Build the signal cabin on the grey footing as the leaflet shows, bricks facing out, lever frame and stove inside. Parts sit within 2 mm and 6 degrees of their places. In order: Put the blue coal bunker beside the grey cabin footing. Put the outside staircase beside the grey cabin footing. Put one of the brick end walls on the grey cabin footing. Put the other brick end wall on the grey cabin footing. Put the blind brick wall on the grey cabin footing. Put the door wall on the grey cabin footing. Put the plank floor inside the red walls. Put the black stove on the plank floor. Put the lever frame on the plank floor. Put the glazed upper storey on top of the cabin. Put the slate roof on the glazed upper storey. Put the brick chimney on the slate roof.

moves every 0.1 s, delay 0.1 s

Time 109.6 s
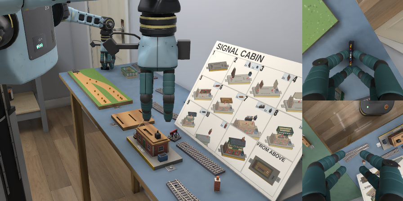C522 R504553375500600500504500600027t519478631i519522631m481522631r481478631e436502339 L444606635500600500519500598004t519507631i519487631m481494630r481506630e393529582

L500491498500502500500
L503481495500505500500e495499498
L508471484500512500500e489496496
L514465471500518500500e485496494
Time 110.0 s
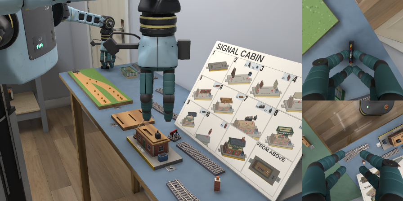C522 R504553375500600500504500600027t519478631i519522631m481522631r481478631e436502339 L444604635500600500521500598004t519507631i519487631m481494630r481506630e393529582

L519466455500525501500e485495494
L522471443499530501500e486495494
L524478434499534501500e489495495
L525484431498537500500e493495497
